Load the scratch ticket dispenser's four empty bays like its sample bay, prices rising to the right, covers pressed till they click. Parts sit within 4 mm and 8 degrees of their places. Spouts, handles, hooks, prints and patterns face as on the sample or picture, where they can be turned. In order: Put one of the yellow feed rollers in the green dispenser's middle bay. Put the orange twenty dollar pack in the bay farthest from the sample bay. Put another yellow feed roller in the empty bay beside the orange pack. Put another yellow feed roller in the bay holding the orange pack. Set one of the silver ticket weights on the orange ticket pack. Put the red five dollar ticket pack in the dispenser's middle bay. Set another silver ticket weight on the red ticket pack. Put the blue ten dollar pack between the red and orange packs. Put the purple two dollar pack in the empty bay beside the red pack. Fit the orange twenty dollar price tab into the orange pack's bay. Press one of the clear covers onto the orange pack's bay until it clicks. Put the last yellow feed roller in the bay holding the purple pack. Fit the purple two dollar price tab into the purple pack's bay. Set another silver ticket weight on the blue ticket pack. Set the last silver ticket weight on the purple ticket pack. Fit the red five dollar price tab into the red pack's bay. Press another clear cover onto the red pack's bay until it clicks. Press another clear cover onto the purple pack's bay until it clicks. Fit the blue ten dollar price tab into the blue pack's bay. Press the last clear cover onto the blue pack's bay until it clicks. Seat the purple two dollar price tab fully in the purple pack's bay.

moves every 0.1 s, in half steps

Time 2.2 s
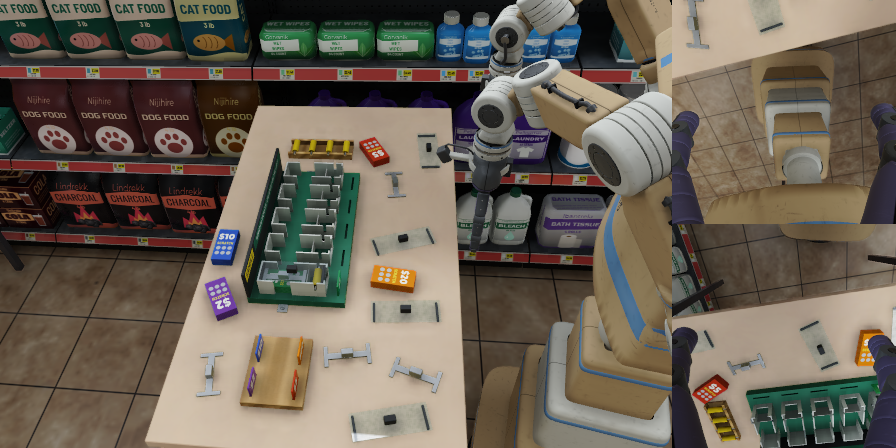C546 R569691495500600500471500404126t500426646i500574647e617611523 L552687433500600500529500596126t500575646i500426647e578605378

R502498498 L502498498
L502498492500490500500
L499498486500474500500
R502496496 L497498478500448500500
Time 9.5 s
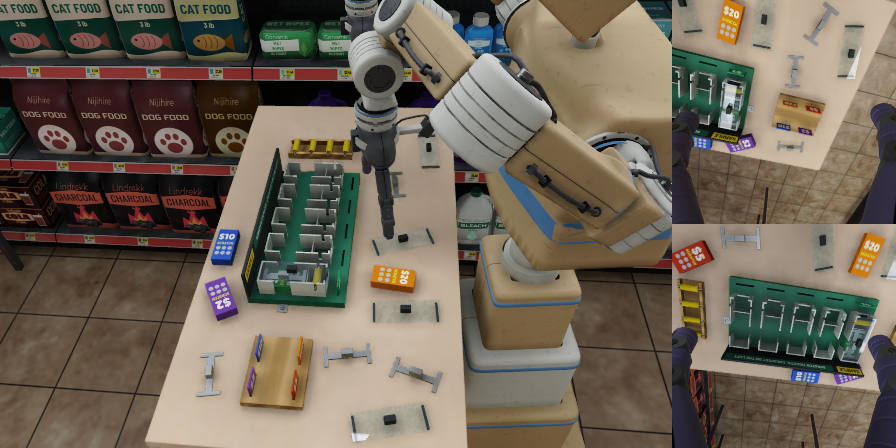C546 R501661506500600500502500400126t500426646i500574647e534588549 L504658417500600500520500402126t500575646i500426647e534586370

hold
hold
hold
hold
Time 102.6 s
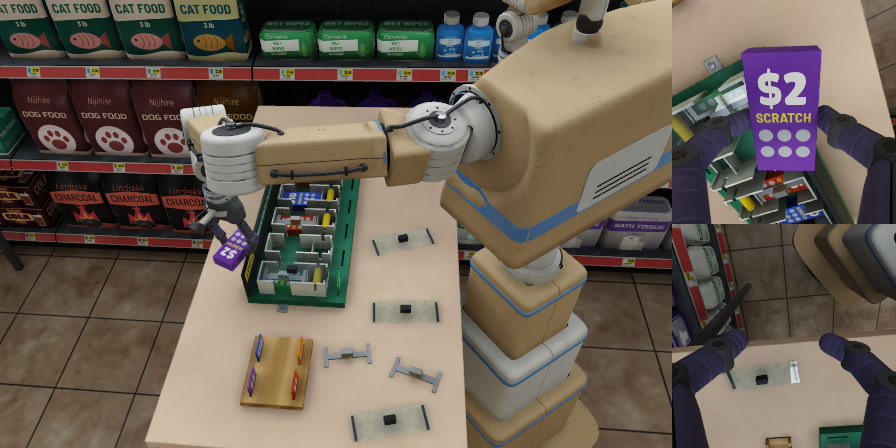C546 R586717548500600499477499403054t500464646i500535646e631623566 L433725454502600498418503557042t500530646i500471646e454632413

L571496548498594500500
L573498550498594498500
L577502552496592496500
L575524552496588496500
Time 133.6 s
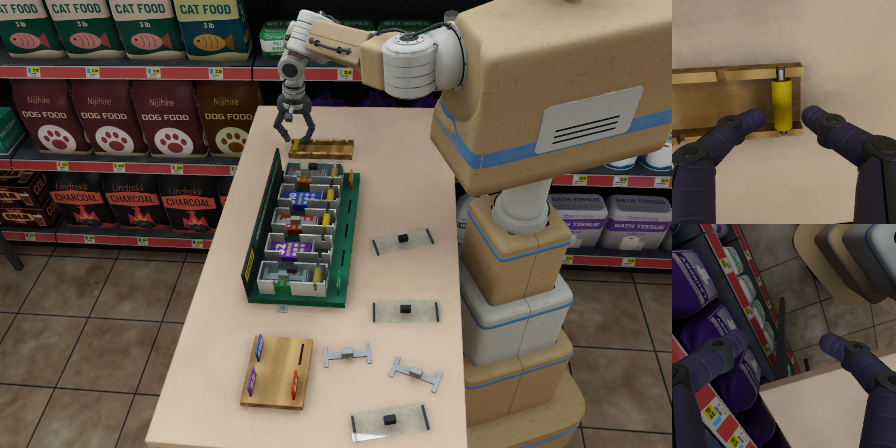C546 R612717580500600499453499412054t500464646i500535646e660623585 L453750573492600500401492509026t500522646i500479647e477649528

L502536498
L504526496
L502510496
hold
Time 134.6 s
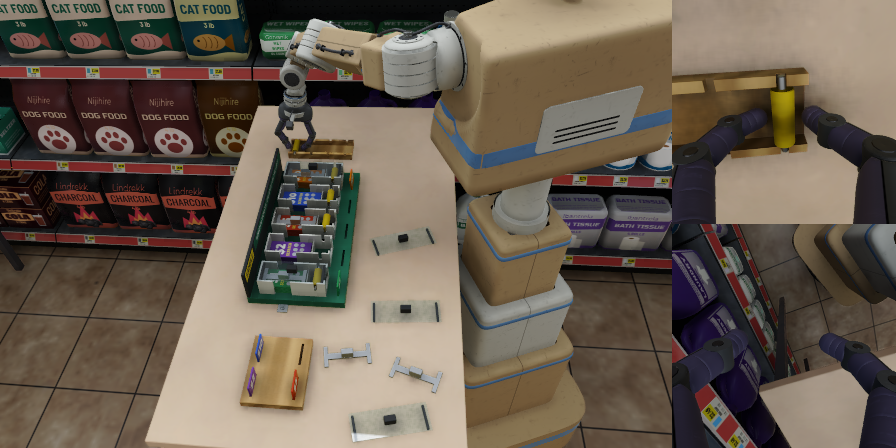C546 R612717580500600499453499412054t500464646i500535646e660623585 L453755573491600501401491510026t500522646i500479647e481655530

hold
hold
Lt500495500i500505500
hold
Lt500495500i500505500
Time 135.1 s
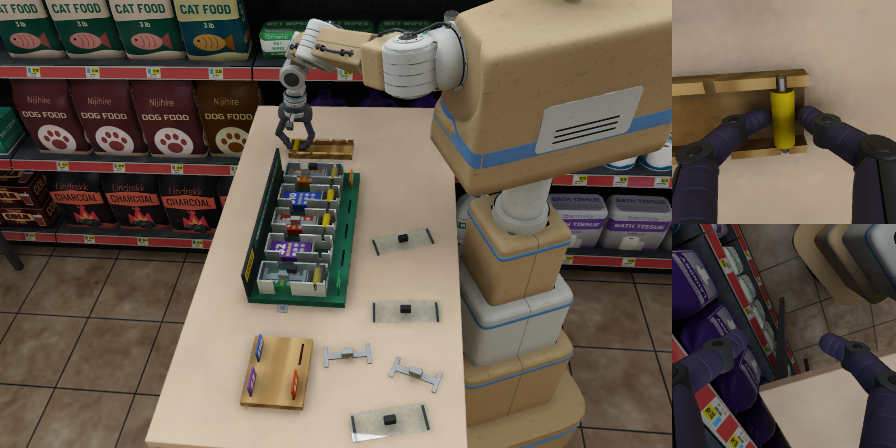C546 R612717580500600499453499412054t500464646i500535646e660623585 L453755573491600501401491510018t500518646i500483647e480655530

Lt500495500i500506500
Lt500495500i500505500
Lt500498500i500501500
Lt500495498i500509497
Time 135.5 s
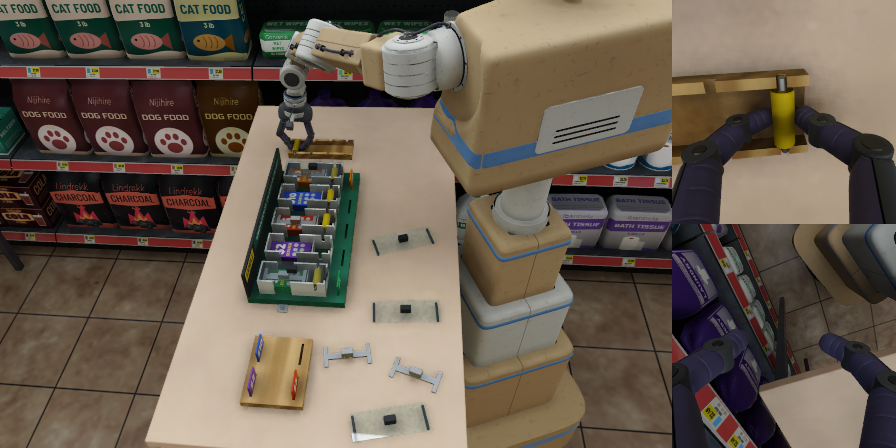C546 R612717580500600499453499412054t500464646i500535646e660623585 L453755573491600501401491510014t500515647i500485648e480655530

Lt500489495i500517492
Lt500484492i500525487
Li500524488
L504486494t500484493i500524489
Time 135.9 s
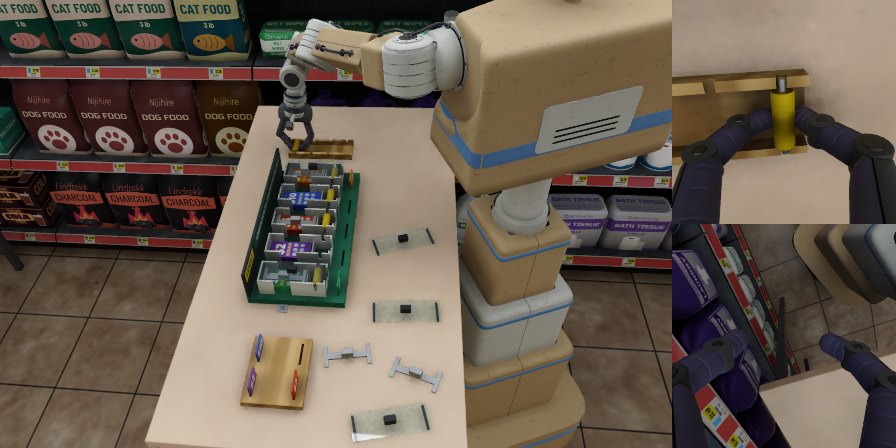C546 R612717580500600499453499412054t500464646i500535646e660623585 L453755573491600501401491510011t500514645i500486646e480655530

L504462494
L514444491500504502500e465460484
L535436484504516504500e442458463
L553432481506528508500
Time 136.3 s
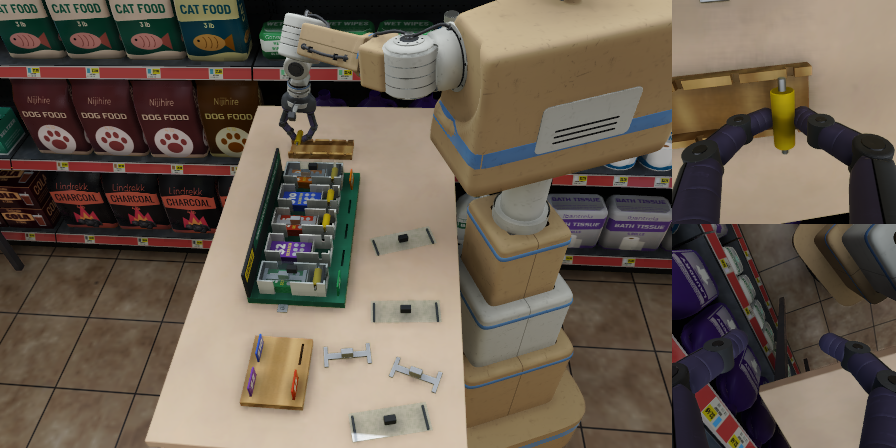C546 R612717580500600499453499412054t500464646i500535646e660623585 L456747572489599502402489514011t500514646i500486646e472647524

L569430478511538511500
L590438471511548517500
L604442468511556523500
L612442466509558526500
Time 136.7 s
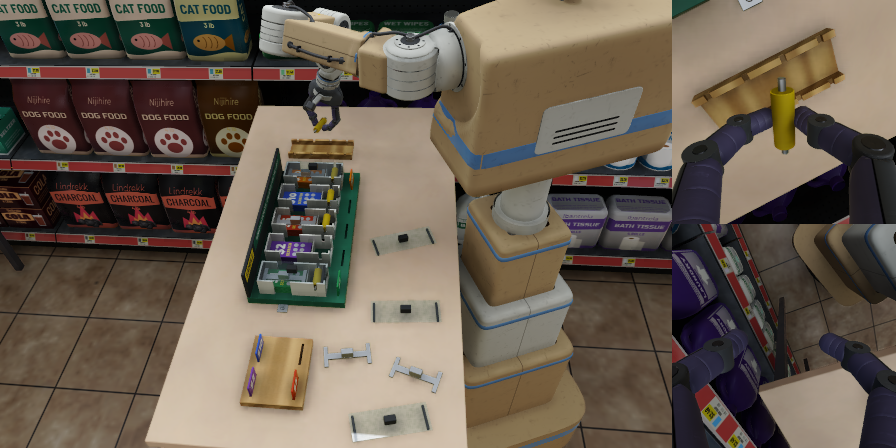C546 R612717579500600499453499412054t500464646i500535646e660623585 L472733567480597516413475543011t500514646i500486646e463638516

L604448468505552524500
L581460475503536516500e532470540
L555474483501520510500e534470538
L527486490500508504500e521480523
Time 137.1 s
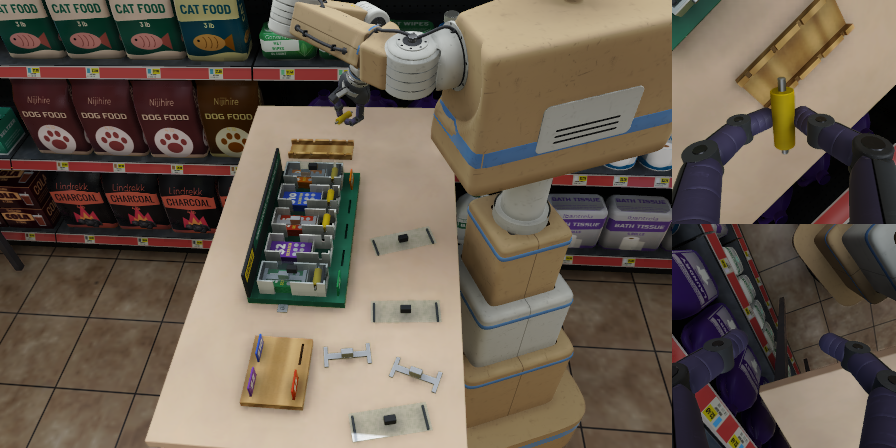C546 R612716580500600499453499412054t500464646i500535646e660623585 L489724563473592526433462563011t500514646i500486646e468632523

Le508490508
hold
hold
B500500501
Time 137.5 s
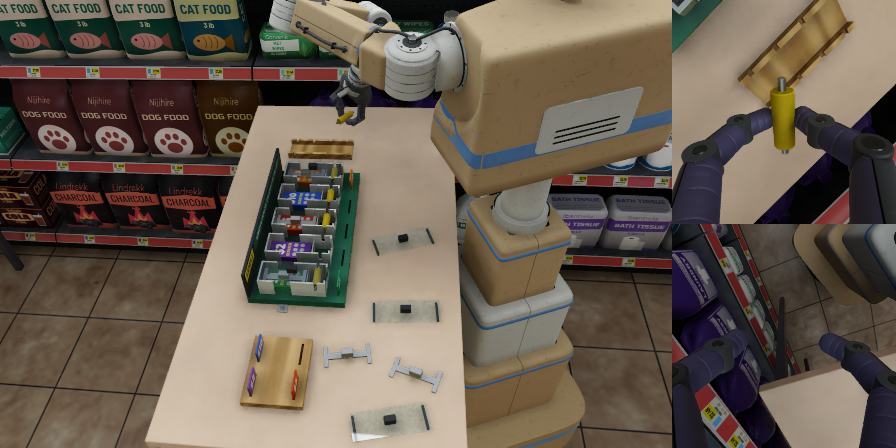C546 R612717580500600499453499412054t500464646i500535646e660623585 L489725563473593526433462564011t500514646i500486646e469631524

B498500508
B496500521
B493500534
B490500546
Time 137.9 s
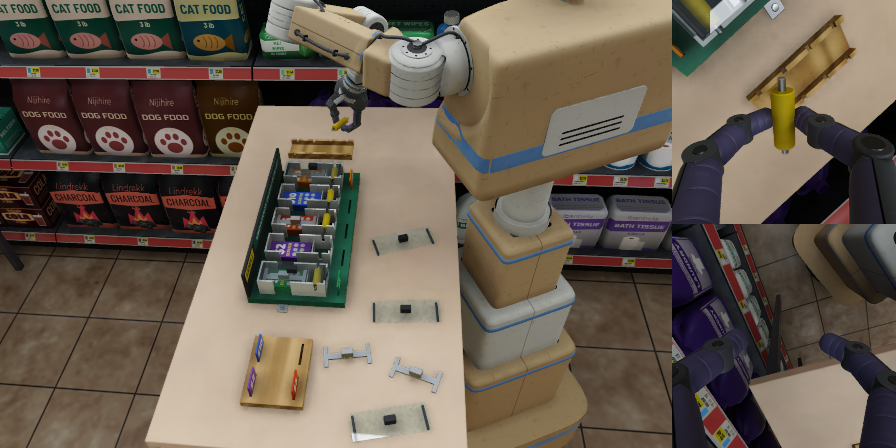C546 R608717579500600499457499410054t500464646i500535646e655623588 L486725556471593524429462560011t500514646i500486646e468631515

B488500557
B486500567
B485499573
B483499578
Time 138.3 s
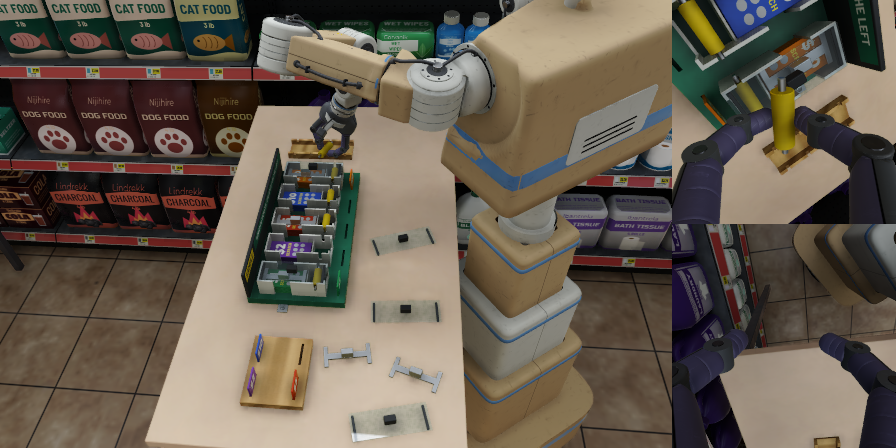C546 R591717575500600499477499403054t500464646i500535646e638623592 L476725526467593518418462544011t500514646i500486646e467631488

B483499581
B483500580
B484500578
B485500572
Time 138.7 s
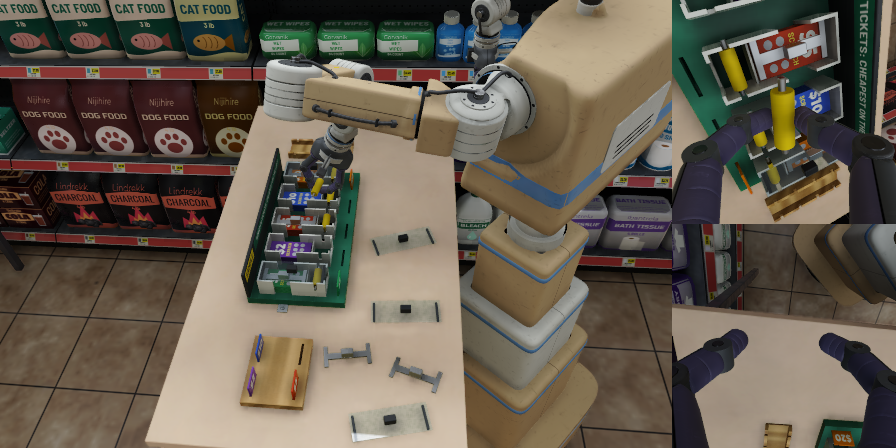C546 R574716566500600500500500400054t500464646i500535646e615623594 L473725493464593510411462524011t500514646i500486646e473631453

B487499563
B488500554
B491500542
B494500531
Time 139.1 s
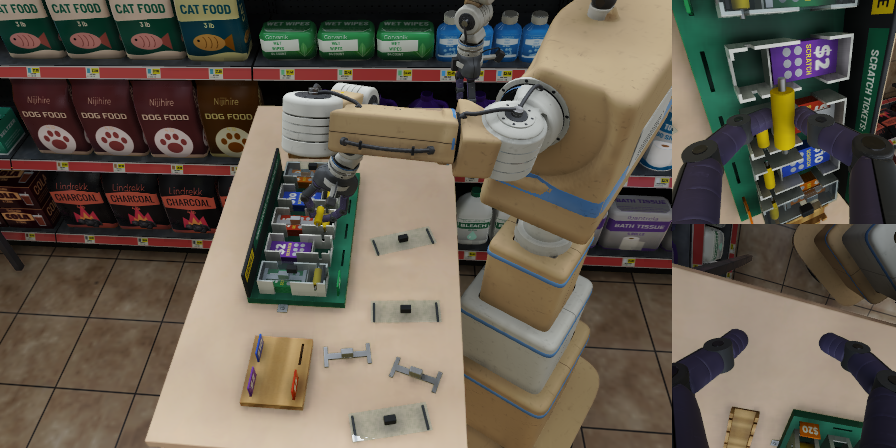C546 R564716559501600500514500401054t500464646i500535646e600623592 L475725472463593505408462511011t500514646i500486646e482631430

B497500516
hold
hold
hold
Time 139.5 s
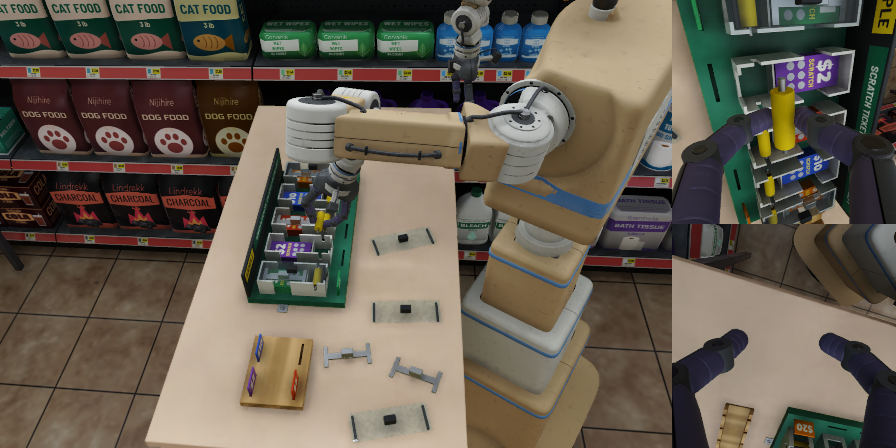C546 R563717558501600499516499401054t500464646i500535646e597623591 L475725469463593504408462509011t500514646i500486646e484631426

hold
hold
hold
L502514500
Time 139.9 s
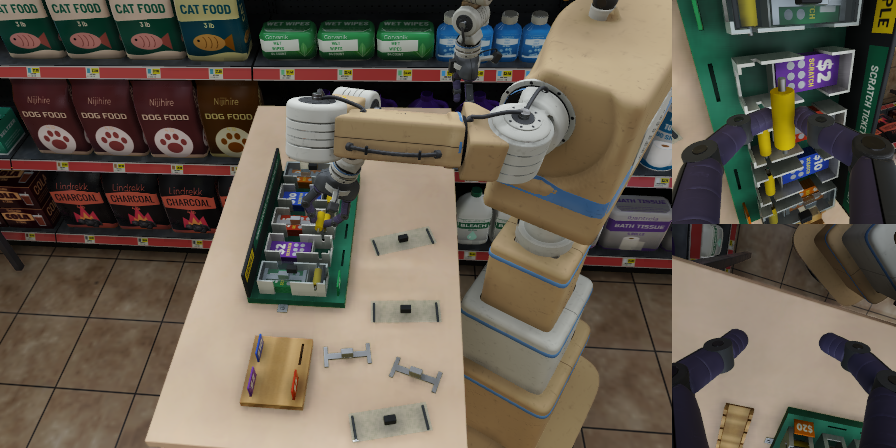C546 R563717558500600500516499401054t500464646i500535646e597623591 L476725469463593504408462510011t500514646i500486646e484631426

L500532500
L500554498
L500564498500498500500
L502556498
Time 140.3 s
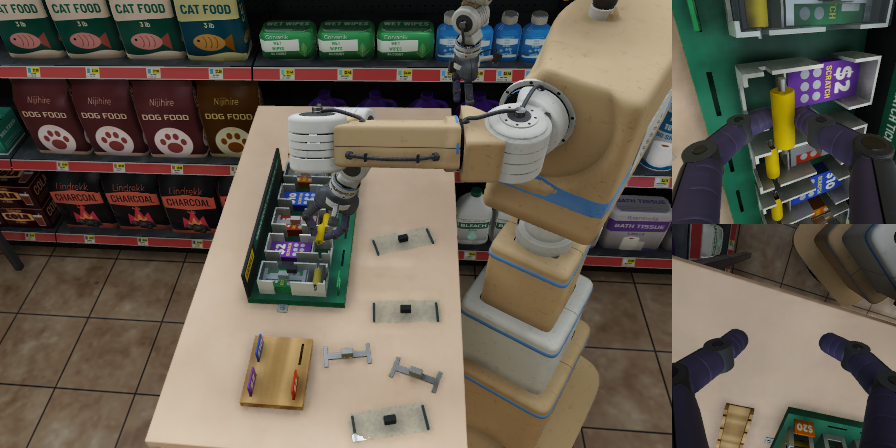C546 R563717558500600500516499401054t500464646i500535646e597623591 L475737469463593503408463509011t500514646i500486646e484638428

L504538500
L504518500
hold
hold
hold
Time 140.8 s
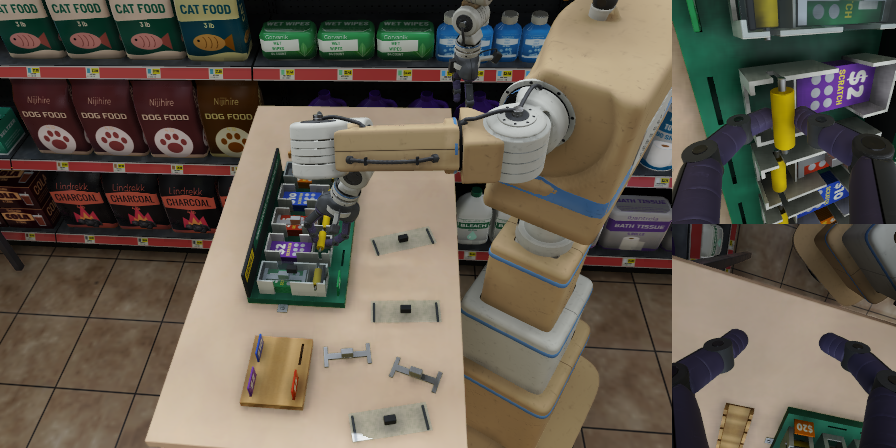C546 R563717558500600500516499401054t500464646i500535646e597623591 L475741469463593503408463509011t500514646i500486646e484642428

hold
L500498500
hold
hold
L502498500
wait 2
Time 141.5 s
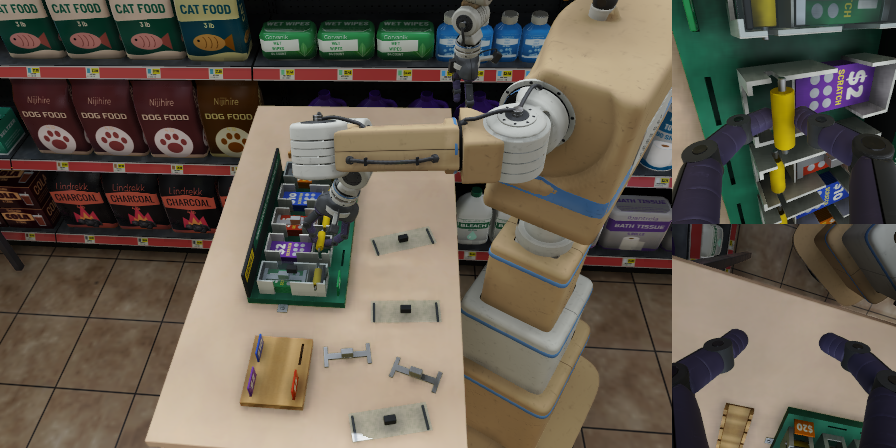C546 R563717558500600500516499401054t500464646i500535646e597623591 L475741470463593504408463509011t500514646i500486646e484642428

hold
L502500500500502500500
L502504500
L502508498
L502508498
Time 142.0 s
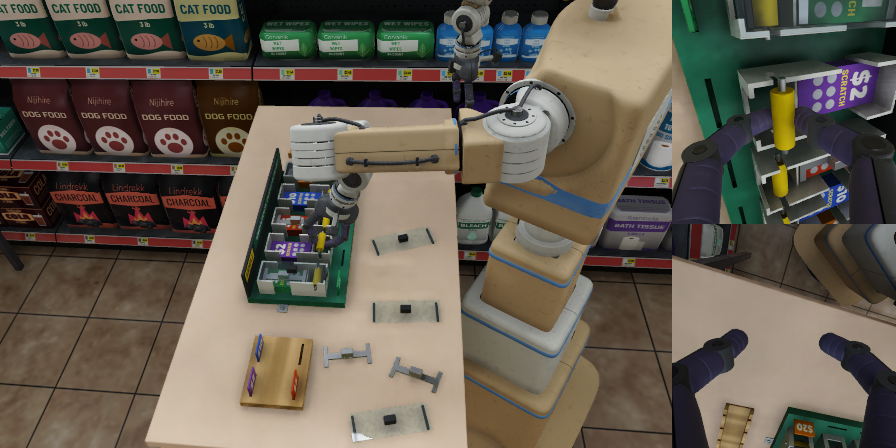C546 R563717558500600500516499401054t500464646i500535646e597623591 L475742470463593504408463510011t500514646i500486646e484643428

L502508500
L502510500
L504510500
L504508500
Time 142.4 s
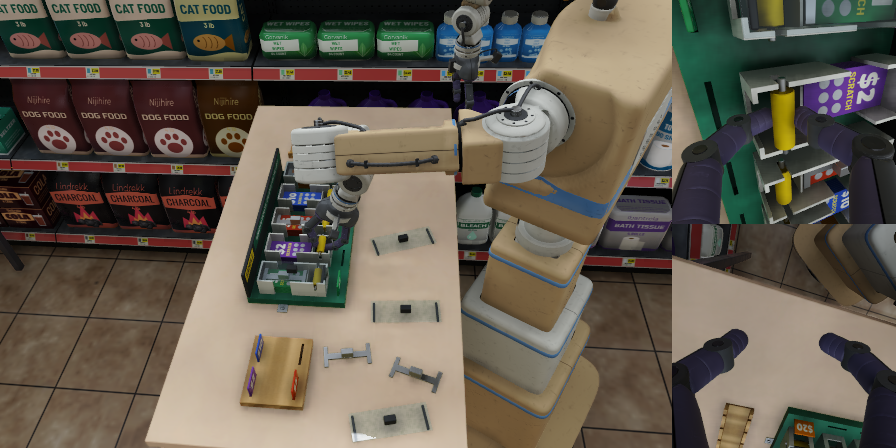C546 R563717558500600500516499401054t500464646i500535646e597623591 L475745470463593504408463510011t500514645i500486646e484645429

L502508500
L502508498
L502510498
L502508500
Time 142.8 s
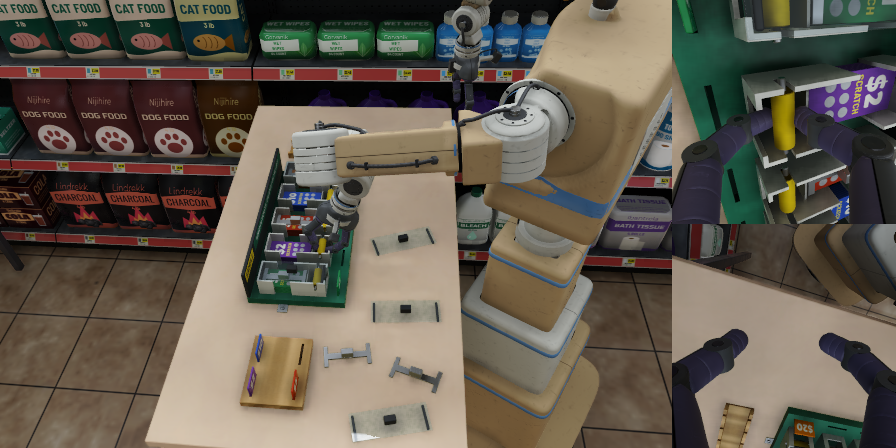C546 R563717558500600500516499401054t500464646i500535646e597623591 L475748470463593504408463510011t500514646i500486646e485647429

L502506500
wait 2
L502500498t500485493i500523489
Lt500493497i500511496
Lt500501500i500500501
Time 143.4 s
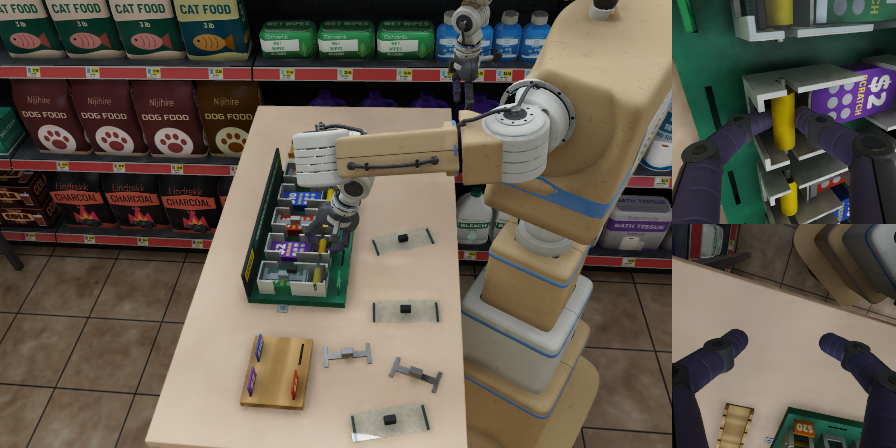C546 R563717558500600499516499401054t500464646i500535646e597623591 L475748470463593504408463510011t500514645i500486646e485647429

Lt500502500i500498500
Lt500504500i500496500
Lt500504500i500495500
hold
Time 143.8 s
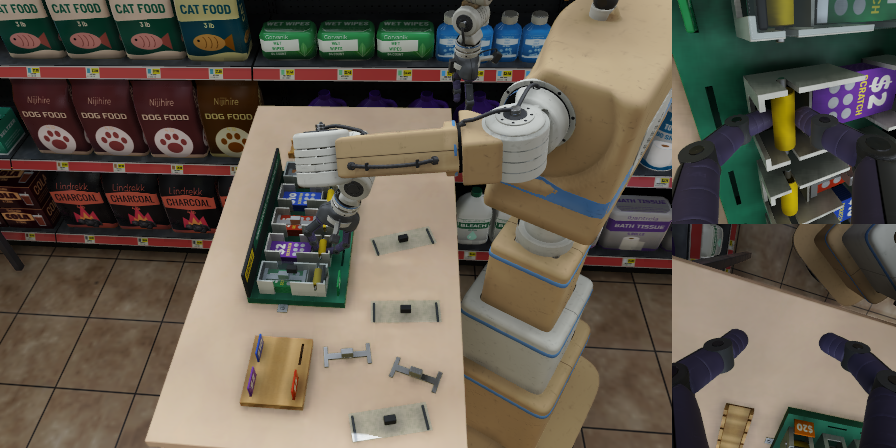C546 R563717558500600499516499401054t500464646i500535646e597623591 L475748470463593504408463510014t500515644i500485646e485647429

Lt500505501i500495501
Li500494501
L502492500t500506502
L500484500t500506502i500493501
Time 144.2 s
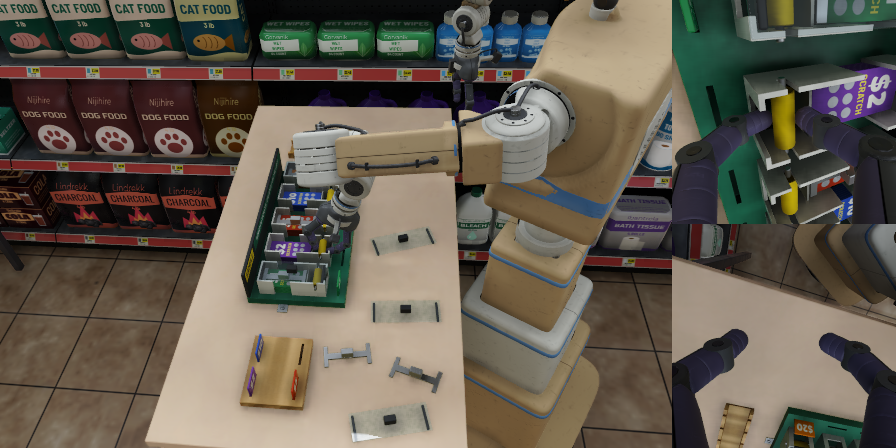C546 R563717558500600499516499401054t500464646i500535646e597623591 L475747470463593504408463510019t500517645i500482646e485647429

L500462496t500506502i500494502
L497436490t500502501i500498501e493454488
L488426463500500498500t500499500i500501500
L469436422498500492500
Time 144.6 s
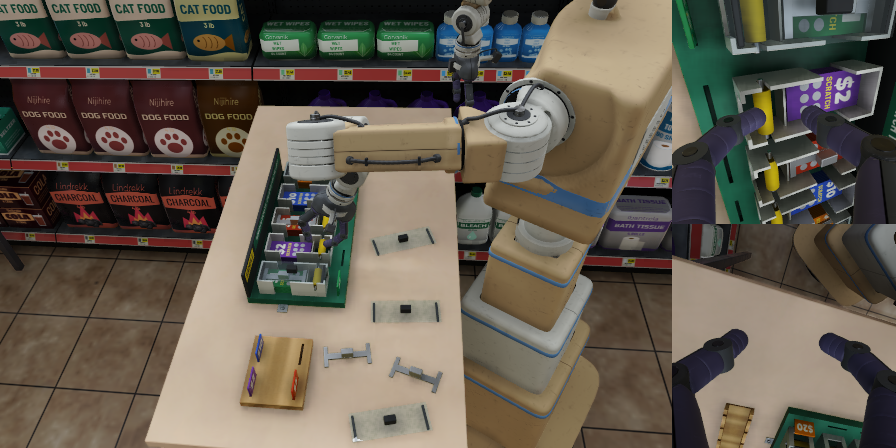C546 R563717558500600499516499401054t500464646i500535646e597623591 L473736465464593504407463510025t500521646i500479647e483639424

L458460388497500486500
L451478373499498484500
L451492373499498482500i500501500
L451500375497500480500
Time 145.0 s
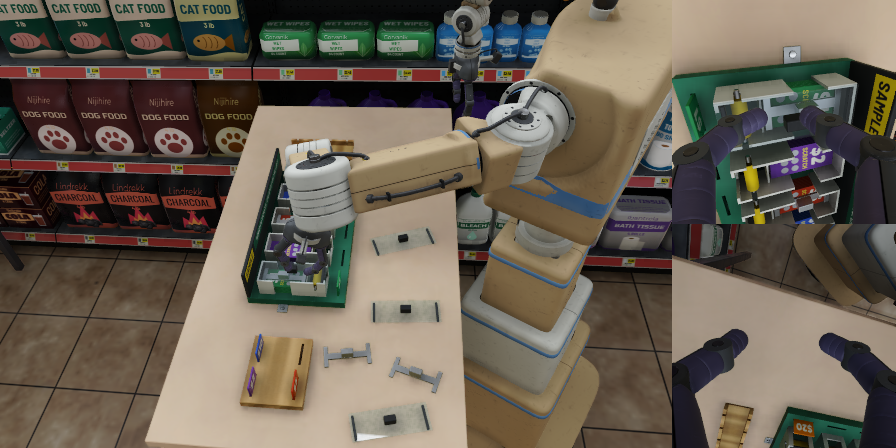C546 R563716557500600500516499401054t500464646i500535646e597623591 L463732439475597503404475509024t500520646i500480647e487635396

L449504375497500480500
L451506377497500480500
L451506373497500480500
L451506375497500482500
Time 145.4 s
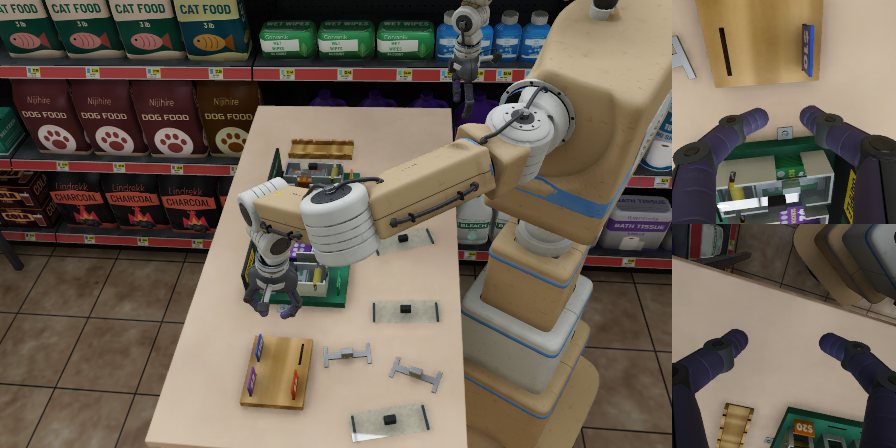C546 R563717558500600500516499401054t500464646i500535646e597623591 L452734413490600501401490509023t500520646i500480647e493636381

L453508378497500484500
L455508382497500486500
L462504402497500490500
L472502427
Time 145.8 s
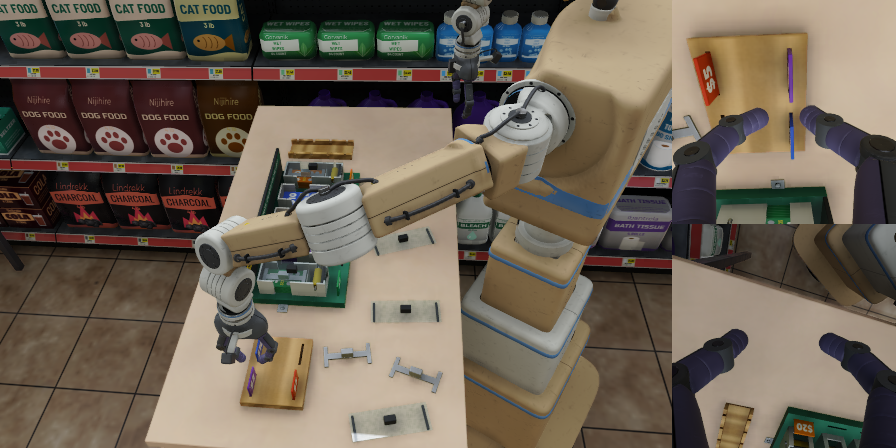C546 R563717558500600500516500401054t500464646i500535646e597623591 L443737391500600501400500510023t500520646i500480647e492638384

L484498459498500498500
hold
L502496498
hold
Lt500499500i500501500
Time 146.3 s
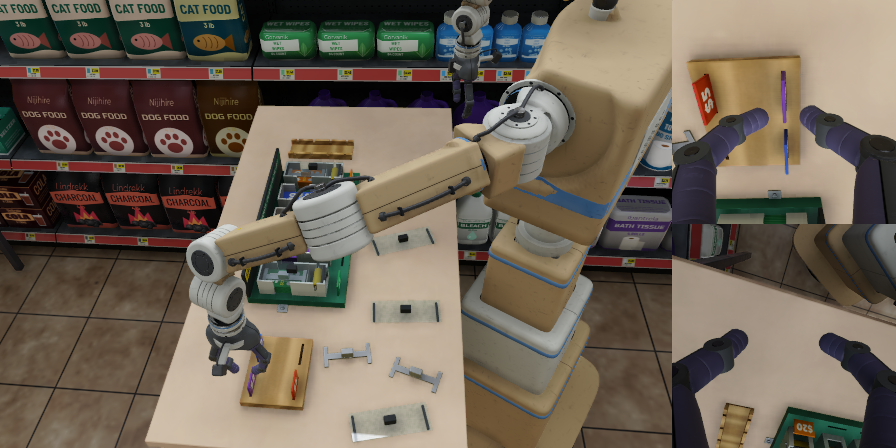C546 R563717558500600500516499401054t500464646i500535646e597623592 L442737387501600500400501510023t500520646i500480647e490639387

L506508504500500502500t500497499i500504499
L507526510t500492497i500512496
L505540510t500496499i500505498
L504542508t500492498i500512496
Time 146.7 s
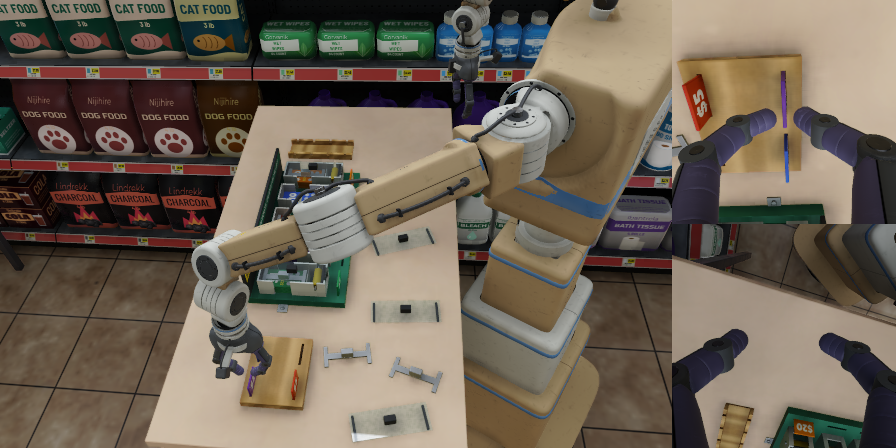C546 R563717558500600500516500401054t500464646i500535646e597623591 L442742388500600500400500510010t500514644i500488644e490642388

L504538504500500502500t500501501i500500501
L504534502t500496499i500507498
L504520500t500504502i500493503
L504506500
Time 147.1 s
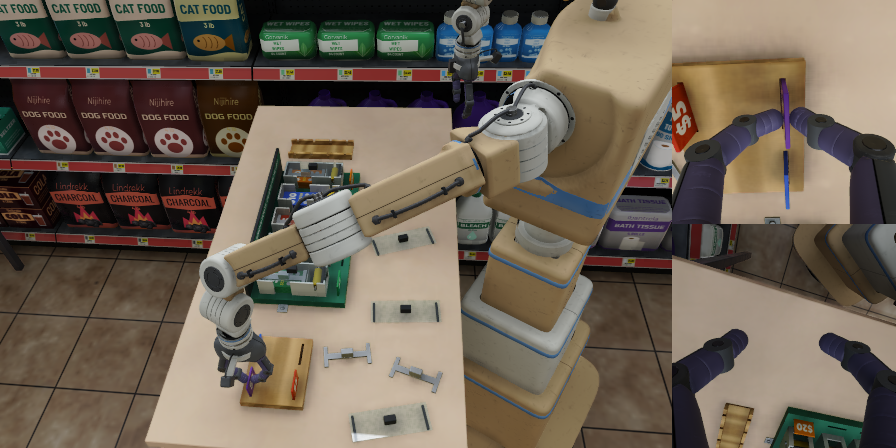C546 R563717558500600500516499401054t500464646i500535646e597623591 L442750389500600500400500510004t500512644i500492644e489647391

L504498502t500504502i500492503
hold
hold
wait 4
Lt500494500i500505500
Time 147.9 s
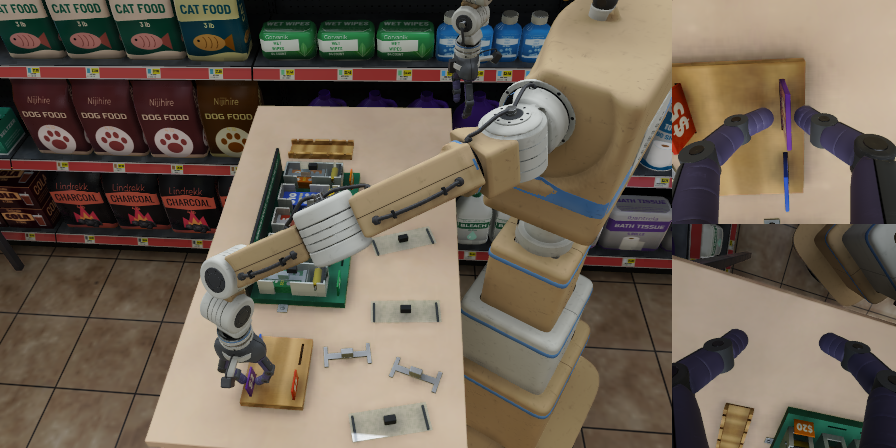C546 R563717558501600500516499401054t500464646i500535646e597623591 L442750389499600500400499510015t500516646i500484647e490648391

hold
Li500505500
Lt500494500i500505500
Lt500495500i500505500
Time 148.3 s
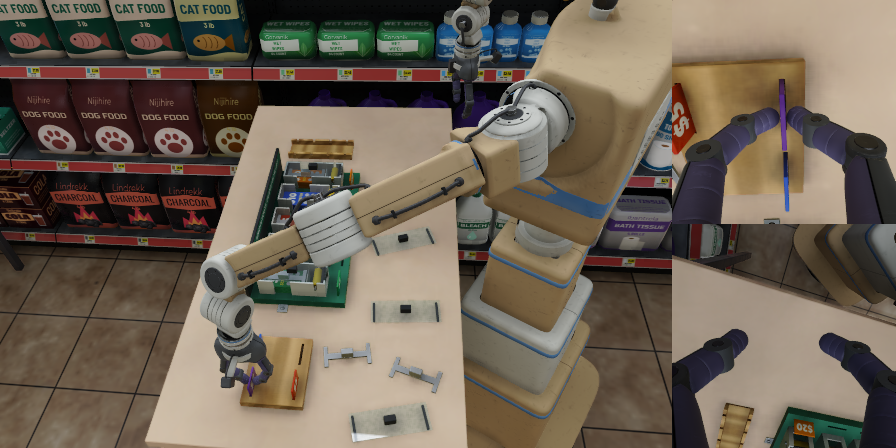C546 R563717558501600500516499401054t500464646i500535646e597623591 L442750389499600500400499510005t500510646i500489647e490648391

Lt500495500i500505500
Lt500497498i500506497
Lt500491495i500515493
Lt500485491i500523487
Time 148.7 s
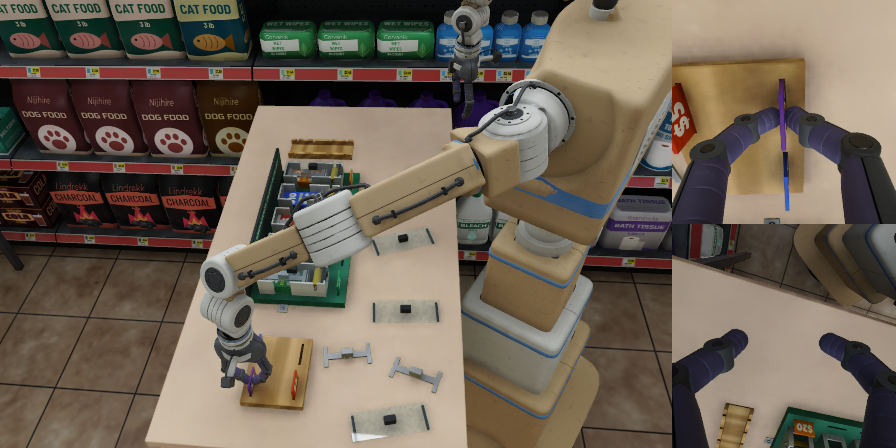C546 R563717558500600500516499401054t500464646i500535646e597623591 L442750389499600500400499510000t500507646i500491647e490648391

Lt500484491i500523487
L504488502
L506466502498500500500
L508438508
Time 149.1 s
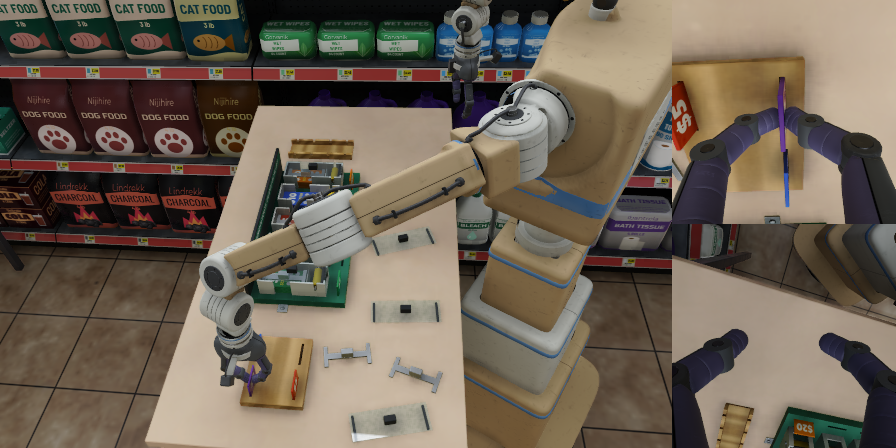C546 R563717558501600500516499401054t500464646i500535646e597623591 L442748389499600500400499510000t500506645i500492646e490646390

L522414531
L537410560
L555434591500500498500
L567466614
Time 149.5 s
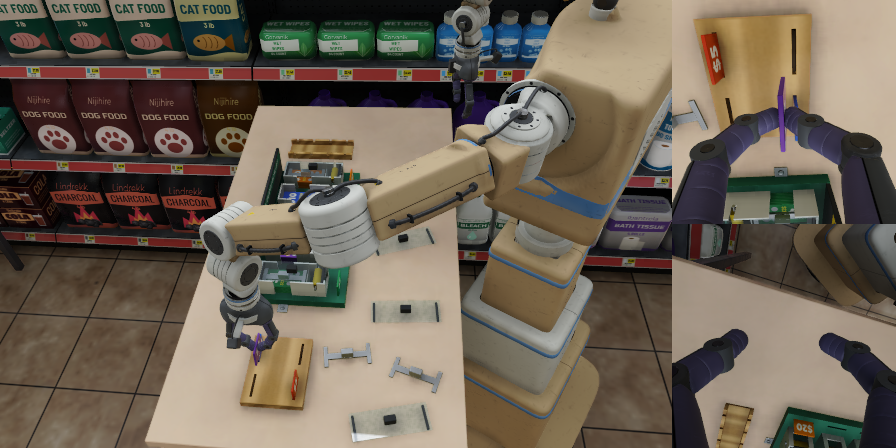C546 R563716558501600500516500401054t500464646i500535646e597623592 L448732400499600499400499510000t500506645i500492646e493636382

L573486626
L573490626
L573492622
L573494626
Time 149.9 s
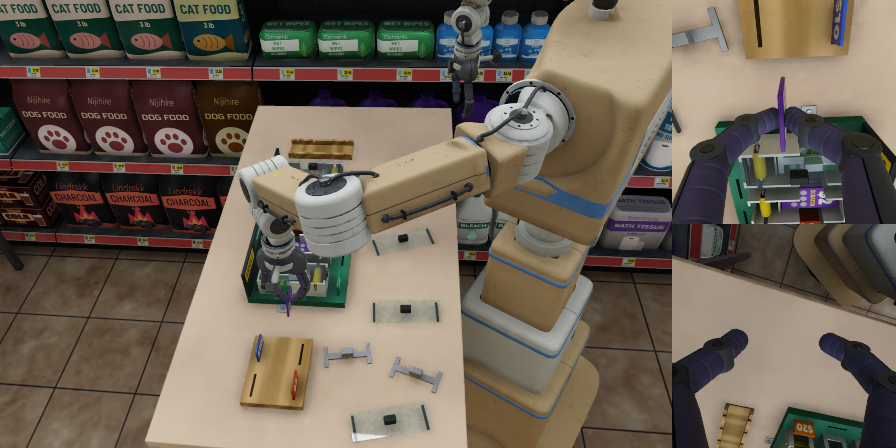C546 R563717558501600500516499401054t500464646i500535646e597623591 L462730426499600499400499510000t500506645i500492646e490636387

L573496622e468498580
L573498628
L571500624
L571508620
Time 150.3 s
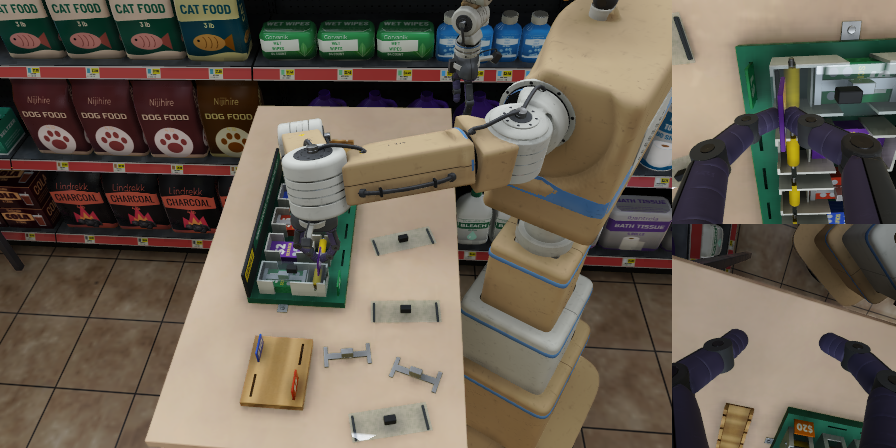C546 R563717558501600500516500401054t500464646i500535646e597623591 L476730452500600499400500510000t500506645i500492646e484636405

L562536601
L549562579
L529566544
L513554515
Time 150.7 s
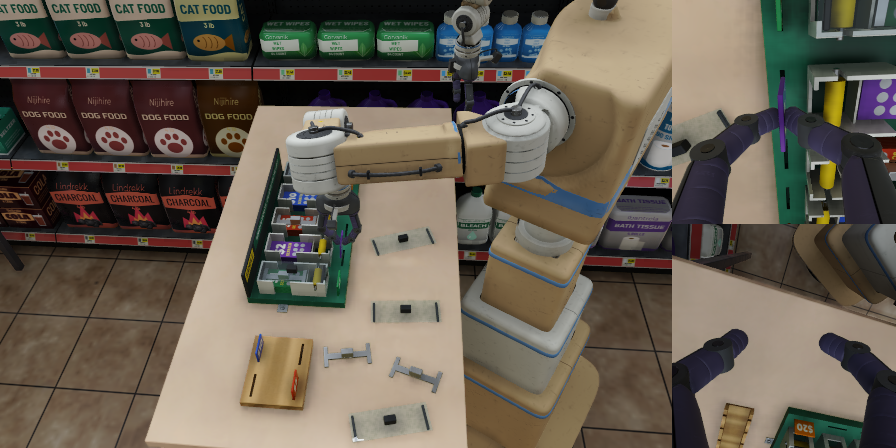C546 R563717558500600500516499401054t500464646i500535646e597623591 L486741468500600499400500510000t500506645i500492646e484644423

L502528500
L502510498
hold
hold
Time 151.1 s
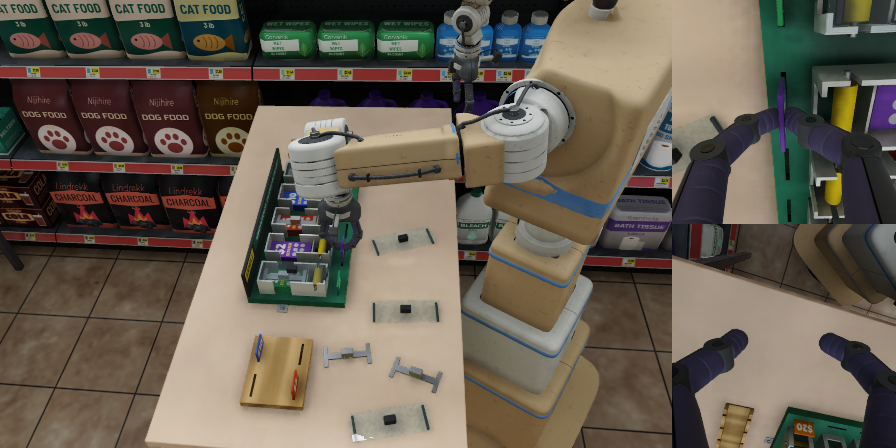C546 R563717558500600500516499401054t500464646i500535646e597623591 L486745469500600499400500510000t500506645i500492646e484647424

hold
hold
L502496498
L500496498
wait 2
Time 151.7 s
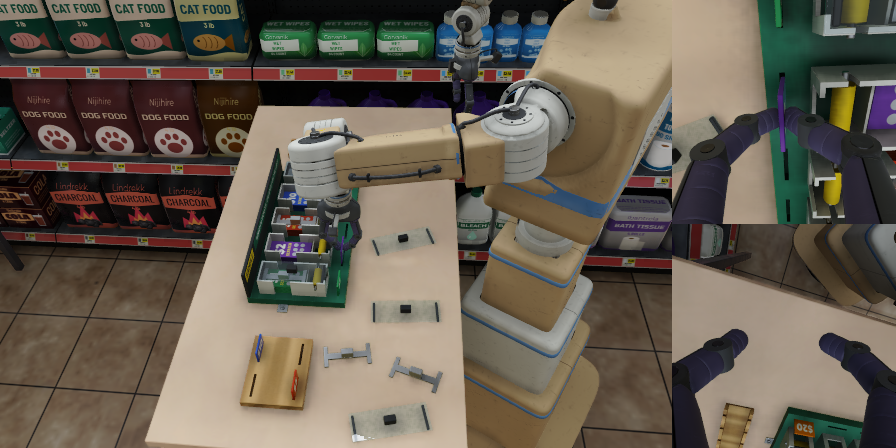C546 R563717558500600500516499401054t500464646i500535646e597623591 L486745468500600499400500510000t500506645i500492646e484647423

hold
L502500498502500498500
L502502496502500496500
L502504496502500494500
L502508498
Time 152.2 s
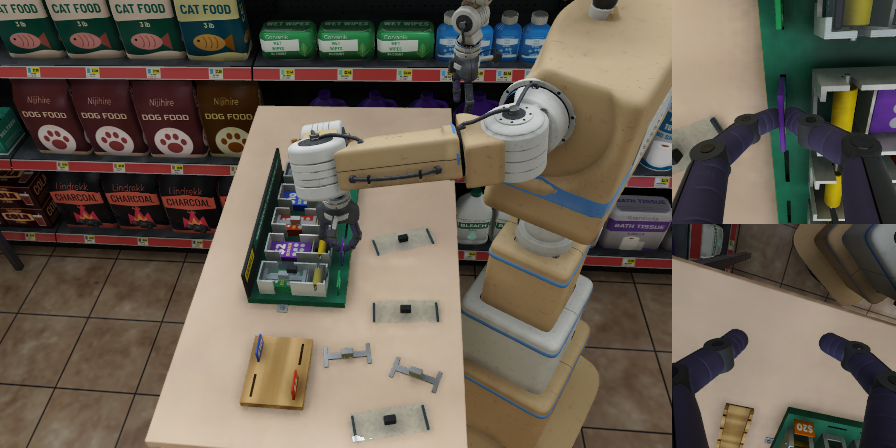C546 R563717558500600500516499401054t500464646i500535646e597623591 L486746468503600500400503510000t500506645i500492646e484647423

L502510500
L502510500
L502508500
L502508498
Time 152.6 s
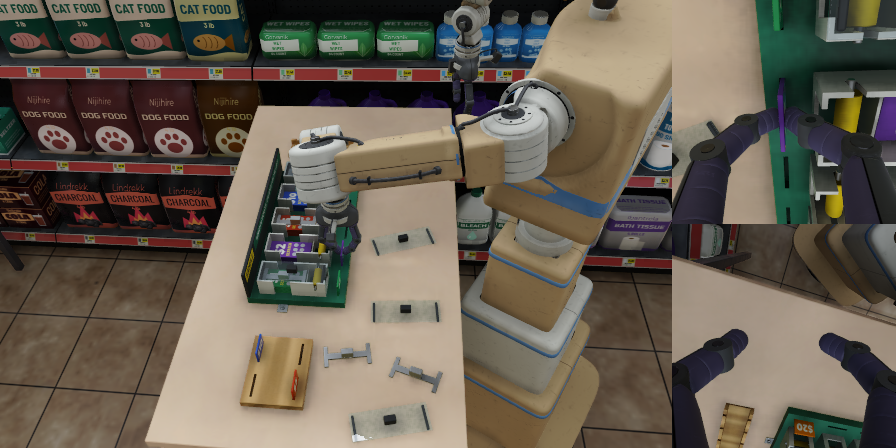C546 R563717558500600500516499401054t500464646i500535646e597623591 L486748468503600500401503509000t500506645i500492646e484649423

L504506500
L504502500
hold
hold
Lt500489495i500518491
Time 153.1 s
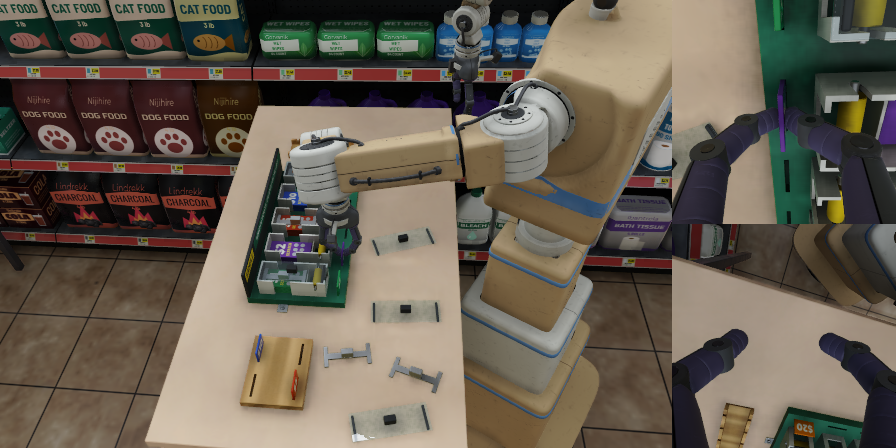C546 R563717558500600500516499401054t500464646i500535646e597623591 L486749468503600501401503510000t500506645i500492646e485649423

L504496498t500496499i500506498
L504490498t500501500i500499500e498490504
L504478498t500503500i500497500
L506448496t500505499i500495499
